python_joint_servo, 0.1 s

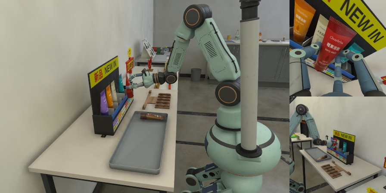R joints 21 17 135 -39 -65 98, 525 -60 200, 94 25 -22, 27 -95 12, 32, tips 0 -53 147, 6 7 147, -8 6 147. Torso joints 209. Base. Camera 29 900 567, 35 -85 -39, -93 -38 -1
arm.servo_j([0.363, 0.294, 2.357, -0.687, -1.129, 1.709])
arm.gripper.move(0.032)
arm.move_thumb(0.000, -0.053, 0.147)
arm.move_index(0.006, 0.007, 0.147)
arm.move_middle(-0.008, 0.006, 0.147)
torso.move(0.209)
base.move(0.000, 0.000, 0.000)

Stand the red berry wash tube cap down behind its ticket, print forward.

arm.servo_j([0.320, 0.403, 2.257, -0.552, -1.207, 1.820])
arm.gripper.move(0.017)
arm.move_thumb(0.000, -0.040, 0.146)
arm.move_index(0.002, -0.002, 0.143)
arm.move_middle(-0.003, -0.004, 0.143)
